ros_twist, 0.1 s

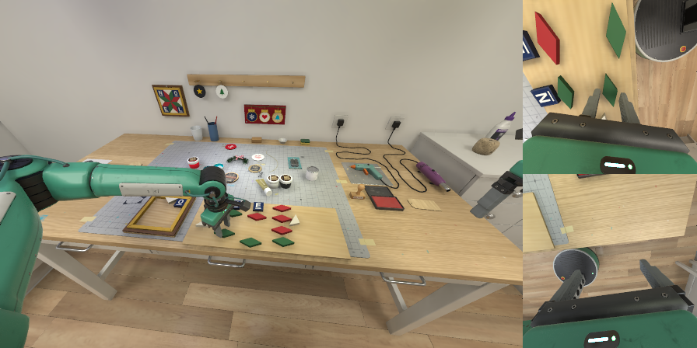R 408 -525 262, 0 0 -100, 0 -100 0, 110. L 498 146 44, 1 0 -100, -92 40 -1, 36. Base. Camera 141 1 559, 79 3 -61, 3 -100 0

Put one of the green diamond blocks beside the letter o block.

right_twist: {linear: {x: 0.000, y: 0.000, z: 0.000}, angular: {x: 0.00, y: 0.00, z: 0.00}}
right_gripper: {position: 0.110}
left_twist: {linear: {x: -0.001, y: 0.001, z: -0.047}, angular: {x: 0.00, y: 0.00, z: 0.00}}
left_gripper: {position: 0.036}
cmd_vel: {linear: {x: 0.000, y: 0.000}, angular: {z: 0.00}}
